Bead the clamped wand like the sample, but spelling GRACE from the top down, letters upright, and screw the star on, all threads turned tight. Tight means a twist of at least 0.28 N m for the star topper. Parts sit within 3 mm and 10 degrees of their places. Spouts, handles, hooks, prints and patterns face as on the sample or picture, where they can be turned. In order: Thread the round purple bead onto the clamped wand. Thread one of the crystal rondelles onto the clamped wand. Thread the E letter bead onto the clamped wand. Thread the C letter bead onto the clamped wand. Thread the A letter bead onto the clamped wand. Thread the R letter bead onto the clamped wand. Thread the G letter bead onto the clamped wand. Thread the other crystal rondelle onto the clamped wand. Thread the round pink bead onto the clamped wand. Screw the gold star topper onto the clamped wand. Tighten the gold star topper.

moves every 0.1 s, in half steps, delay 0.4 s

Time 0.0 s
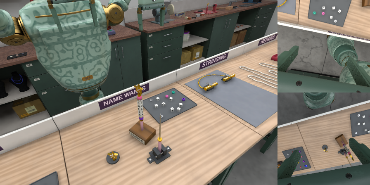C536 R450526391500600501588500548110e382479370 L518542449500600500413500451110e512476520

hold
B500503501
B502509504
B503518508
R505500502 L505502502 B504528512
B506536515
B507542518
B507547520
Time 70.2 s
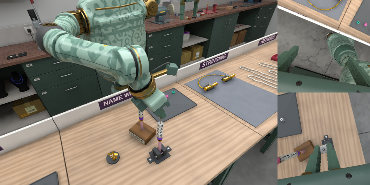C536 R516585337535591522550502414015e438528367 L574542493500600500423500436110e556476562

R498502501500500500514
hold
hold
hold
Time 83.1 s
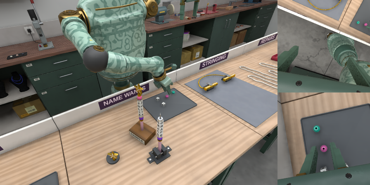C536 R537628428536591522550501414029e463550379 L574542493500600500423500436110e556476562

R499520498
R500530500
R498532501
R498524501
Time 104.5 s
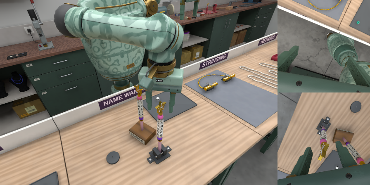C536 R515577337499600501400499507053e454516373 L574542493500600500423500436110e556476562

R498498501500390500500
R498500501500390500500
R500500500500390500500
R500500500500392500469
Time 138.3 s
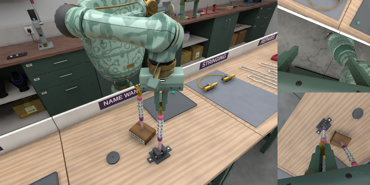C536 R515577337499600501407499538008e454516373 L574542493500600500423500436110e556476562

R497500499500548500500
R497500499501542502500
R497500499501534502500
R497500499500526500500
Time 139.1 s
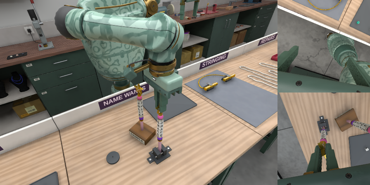C536 R515577337499600501453499588011e453517372 L574542493500600500423500436110e556476562

R497500499501530502500
R497500499500530500500
R497500499500526500500
R497500499501522502500
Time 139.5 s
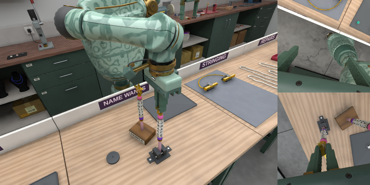C536 R515577337500600501456499590011e454517372 L574542493500600500423500436110e556476562

R497500499501520502500
hold
hold
R497500499501510502528
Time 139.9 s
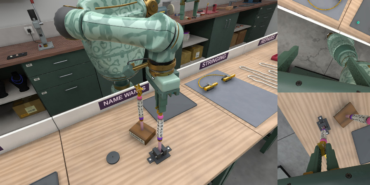C536 R515577337500600501470499595012e453517372 L574542493500600500423500436110e556476562

hold
hold
hold
R499496503
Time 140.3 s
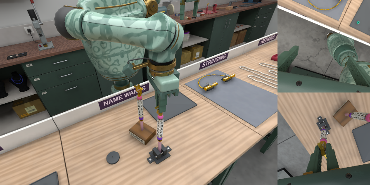C536 R515577337500600501473499596012e454517372 L574542493500600500423500436110e556476562

R499488503
R500476500
R500454500
R498436505
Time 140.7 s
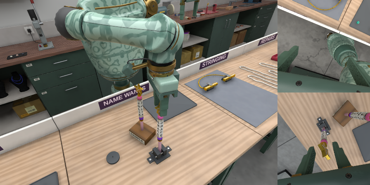C536 R515577336499600501477499597040e454517372 L574542493500600500423500436110e556476562

R491428527
R484432550
R479454563
R477478564
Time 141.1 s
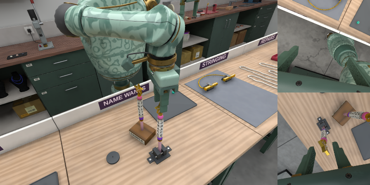C536 R515570336499600501477499597040e454512373 L574542493500600500423500436110e556476562

R482492549
R490496531
R495498517
hold
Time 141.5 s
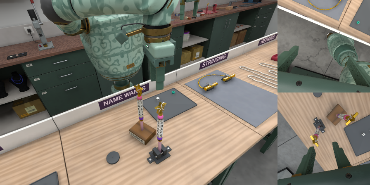C536 R512558347499600501477499597040e444505372 L574542493500600500423500436110e556476562

hold
hold
hold
hold
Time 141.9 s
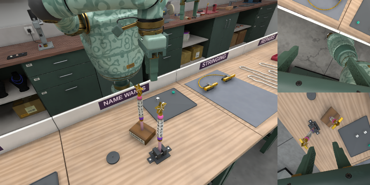C536 R510557353499600501477499597040e441504372 L574542493500600500423500436110e556476562

hold
hold
hold
hold
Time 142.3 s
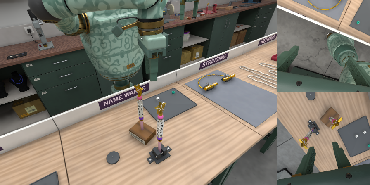C536 R510557353499600501477499597040e441504372 L574542493500600500423500436110e556476562

hold
hold
hold
hold
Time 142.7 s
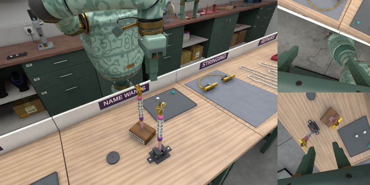C536 R510557353499600501477499597040e441504372 L574542493500600500423500436110e556476562

done
